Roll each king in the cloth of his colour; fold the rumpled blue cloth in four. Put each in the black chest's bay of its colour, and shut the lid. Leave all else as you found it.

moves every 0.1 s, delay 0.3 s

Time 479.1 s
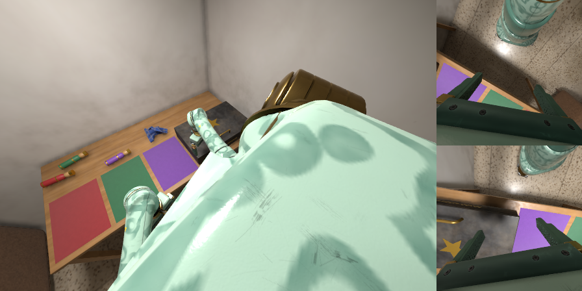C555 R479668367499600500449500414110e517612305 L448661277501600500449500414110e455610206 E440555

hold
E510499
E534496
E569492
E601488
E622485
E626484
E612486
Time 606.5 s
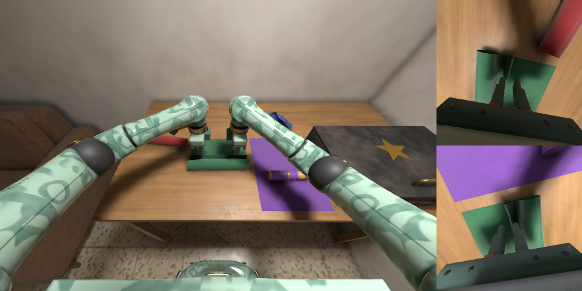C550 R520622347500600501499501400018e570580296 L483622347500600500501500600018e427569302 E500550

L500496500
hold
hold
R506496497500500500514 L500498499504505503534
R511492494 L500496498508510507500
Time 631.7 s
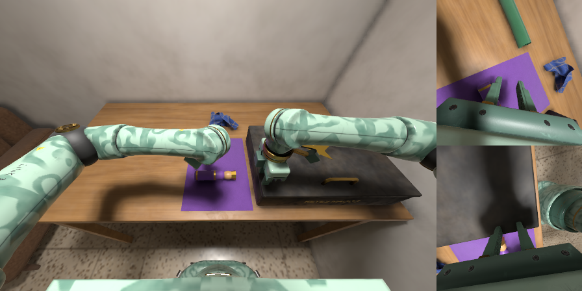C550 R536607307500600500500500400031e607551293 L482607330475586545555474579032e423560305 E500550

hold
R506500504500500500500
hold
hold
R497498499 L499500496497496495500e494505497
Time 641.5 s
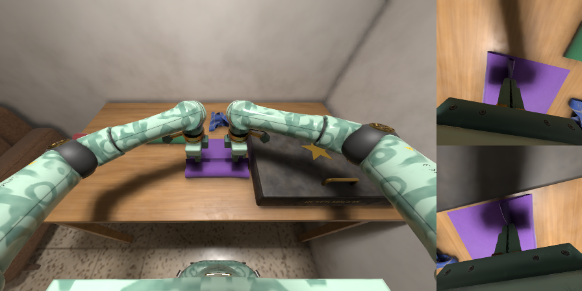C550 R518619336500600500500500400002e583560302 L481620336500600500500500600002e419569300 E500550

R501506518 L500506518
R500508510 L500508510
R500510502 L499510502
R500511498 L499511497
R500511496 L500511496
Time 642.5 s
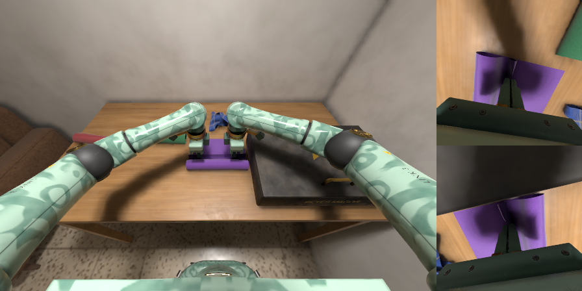C550 R518628346500600501500501400002e576565302 L481629345500600500500500600002e426572300 E500550

hold
L500503500
hold
R501501500500500499500
R500501500500500499516 L499502500499500501516
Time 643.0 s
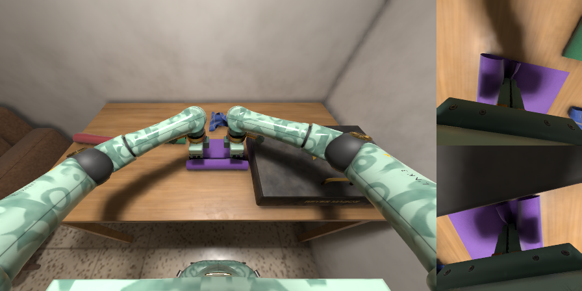C550 R518630344500600501499501400002e577566302 L481630344500600501500499600002e425575299 E500550

R500500502 L499502502
R500499504 L500501504500500500500
R500498504 L501498504
R499498503 L501498504
R500498503 L500498504
R500498503
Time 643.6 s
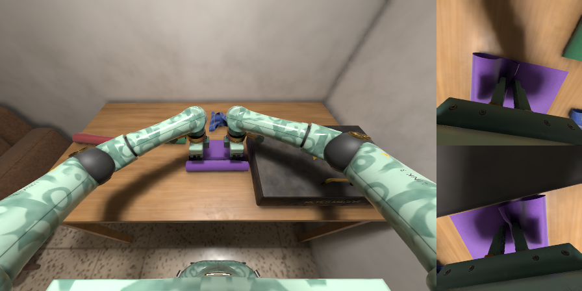C550 R518630345501600501500501400018e576566302 L481631345500600500500500600018e426574299 E500550

R500499501
L500499500
hold
hold
hold
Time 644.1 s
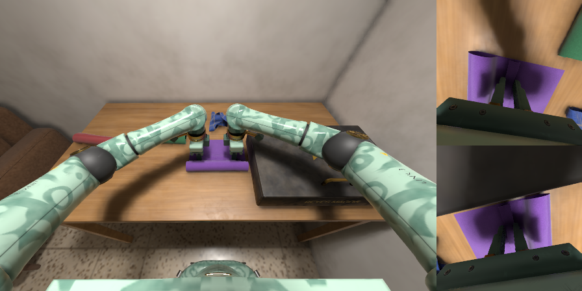C550 R518630347500600501499501400018e575566302 L481631346500600500500500600018e427574300 E500550

hold
hold
R501499499
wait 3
R500495500 L500495500
R500490501 L500490501
R500484501 L500484501
R500479501 L500480500
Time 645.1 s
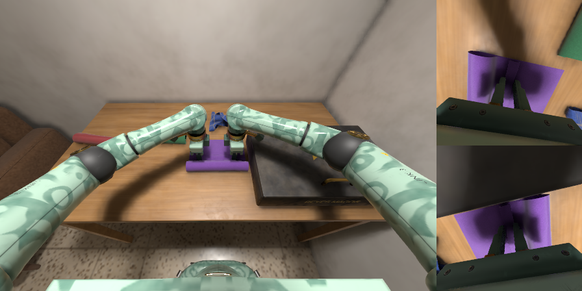C550 R518629346501600501499501400018e575566302 L481630346500600500500500600018e427574300 E500550

R500473500 L500473500
R499470500 L500470499
R499479499 L500479500
R500492499 L500492500
hold
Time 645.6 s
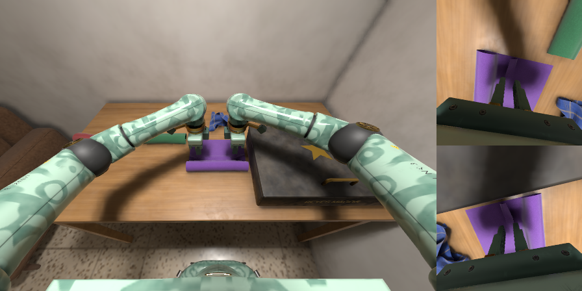C550 R518617347500600501500501400018e577559304 L481618347500600500500500600018e425567303 E500550

hold
R501492498500500500522 L500498499504505504534
R502485496 L499496499507510507500
R504482495 L500495499509513509500
R504483494 L500495499509513509500
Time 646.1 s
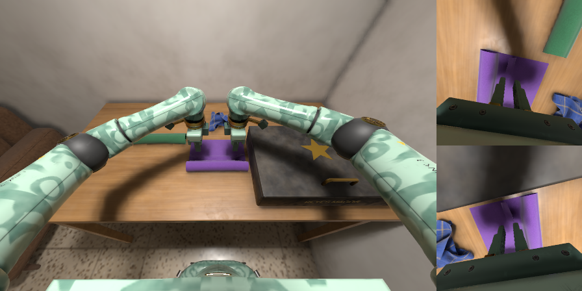C550 R518615347501600501499501400020e577558304 L481616347499600500501500600018e425566303 E500550

R504483494 L501496499509512509500
R505484493 L501496499509512509500
R506484493 L501497498509513510500
R507485493 L502497498509513510500
R507486493 L502497498509512509500
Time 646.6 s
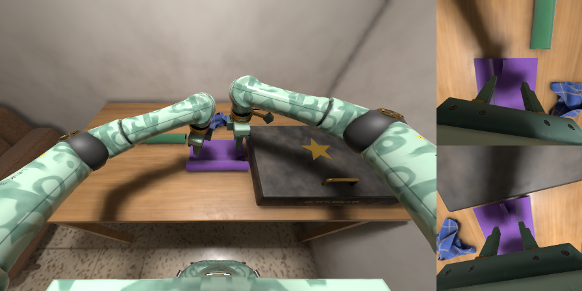C550 R520606344501600501500501400040e581553305 L481614346485597518524486596052e426565303 E500550

R507487492 L502497499509512509500
R508488492 L502497499509512509500
R508489492 L503497498509513509500
R508490492 L503497497509513509500
R508490491 L504498497509512509500
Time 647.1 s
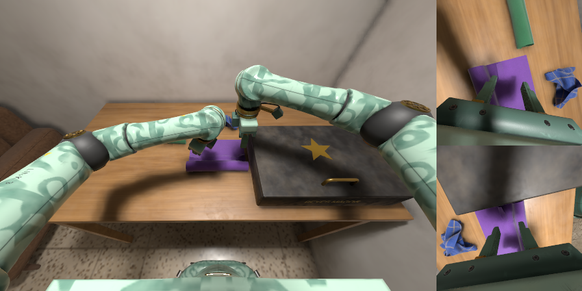C550 R524599340501600501499501400040e586548304 L482613346476589539549477584052e427565304 E500550

R509491491 L504498498509512509500
R509492491 L504497498509512509500
R510493491 L505497497509513509500
R511493490 L506498496510513510500
R513494489 L507499495510513510500
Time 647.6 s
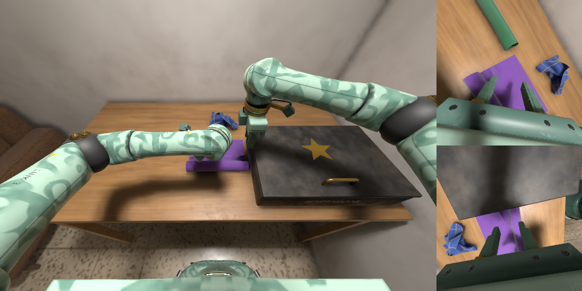C550 R529594336501600501500501400040e592544302 L484612345474576559571474566052e427566303 E500550

R513494489 L508500494510514510500
R515494488 L509500494510514510500
R516495488 L510501494510513510500
R516495487 L510501494510513510500
R516496487 L509502494509514510500
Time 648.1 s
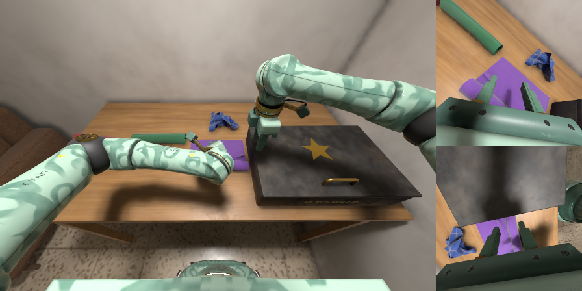C550 R535591331501600501500501400040e599542299 L487612343478560577589479541052e428567303 E500550

R516496487 L508503494509514510500
R516497487 L508504495510514510500
R515498487 L507505497510513509500
R514498488 L505506498509512509500
R513499488 L502510499506508506500
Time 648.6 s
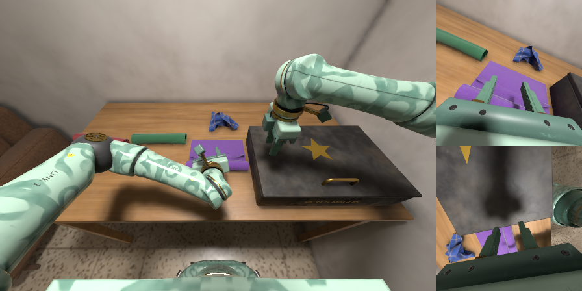C550 R544589324501600501500501400040e608540293 L492613340491542590599491514052e431567304 E500550

R511499489 L501513499
R507500492 L500510499
hold
L499500500
R499499500
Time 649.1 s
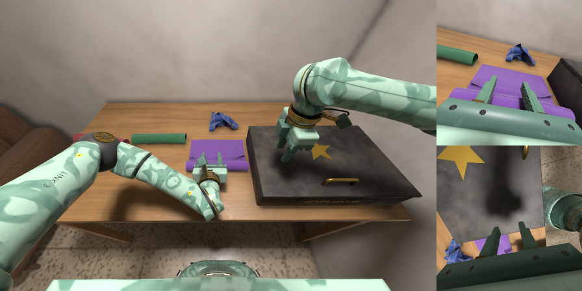C550 R550588318501600501500501400040e615539287 L494618339500531595600501500052e433567304 E500550

hold
hold
L500501498
L500503497
L500504497
L500504497
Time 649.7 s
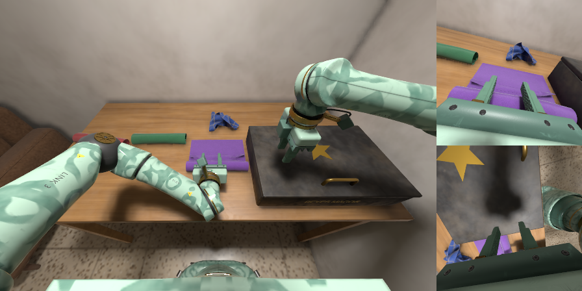C550 R550588318501600500500501400040e615539287 L494619339500531595600500500052e433567304 E500550

L500505496
L500505496
L500504496
L500503497
L500503497
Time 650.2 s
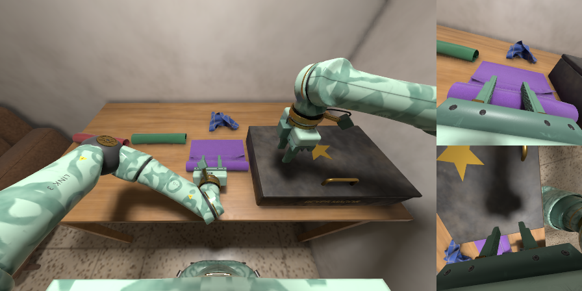C550 R550588318501600500500500400040e615539287 L494621338500531595600500500052e434569303 E500550

hold
hold
L500504503
L500505508
L500505512
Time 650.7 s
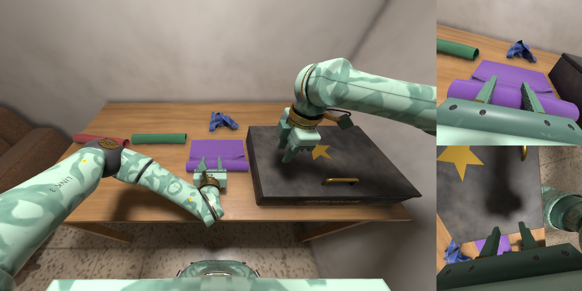C550 R550588318501600501500501400040e615539287 L494622337500530595600500500052e434570303 E500550

L499506515
L499506516e506489506
L499507517
L499508518
L499506518
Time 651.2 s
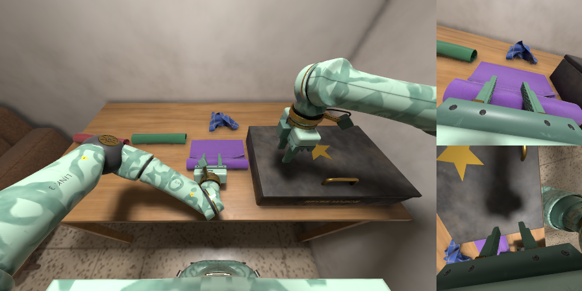C550 R550588318501600501500501400040e615539287 L494622342500530596600500500052e435568304 E500550

L500506517
L499507518e502499500
L499507517e499504498
L499506515e500504499
L499506512
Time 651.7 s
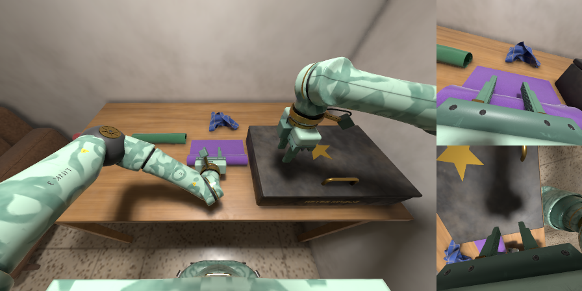C550 R550588317501600501500501400040e615539287 L494623353500530595600500500052e437563306 E500550

L500505511
L499505507
L499505502
hold
hold
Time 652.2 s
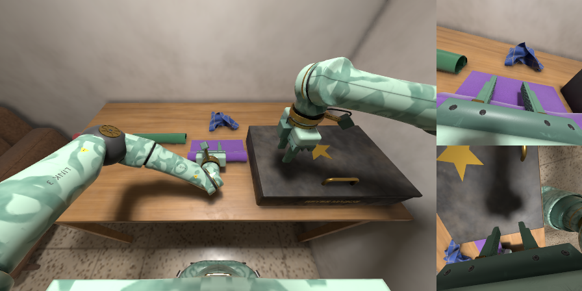C550 R550588317501600501500501400040e615539287 L494624360500531595600500500052e438562306 E500550

L499501498
L499497498
L500494497
L500491495
L500490488
L500491480
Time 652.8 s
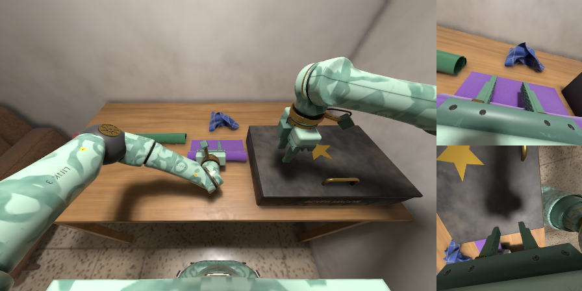C550 R550588317501600500500500400040e615539287 L494624360500532595600500500052e437562306 E500550

L500493476
L500494477e496505498
L500496485
L500500493
L500503497
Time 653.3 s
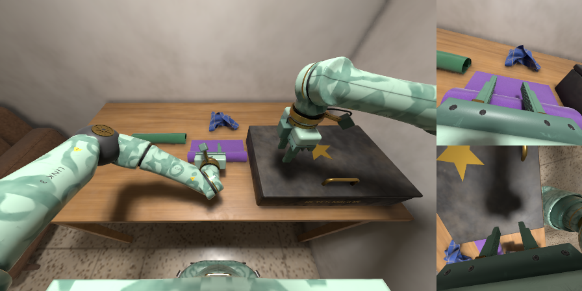C550 R550588317501600500500500400040e615539287 L494620352500531595600500500052e434563306 E500550

L500504498
L500506499
L500508499
L500506499
L500505499
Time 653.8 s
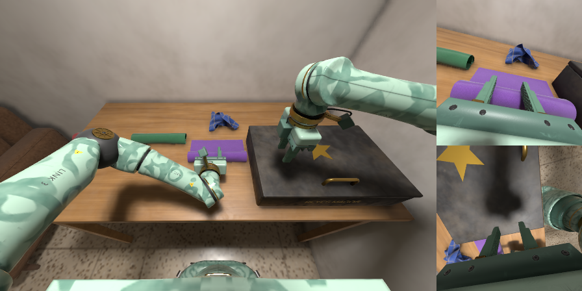C550 R550588317501600500500500400040e615539287 L494620348500531595600500500052e434564305 E500550

L500506504
L500506509
L500507513
L500508516
L499508518
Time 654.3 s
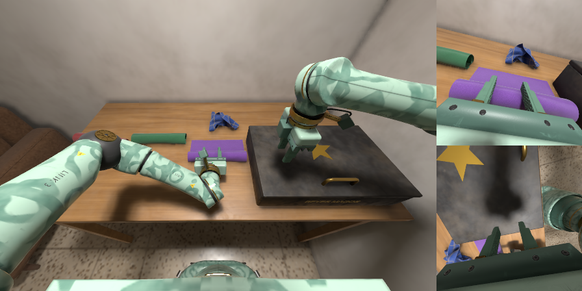C550 R550588317501600501500501400040e616539287 L494621349500529596600500500052e434565305 E500550

L499509520
L499509520
L499507519
L499507518e503503499
L499508518e502505498
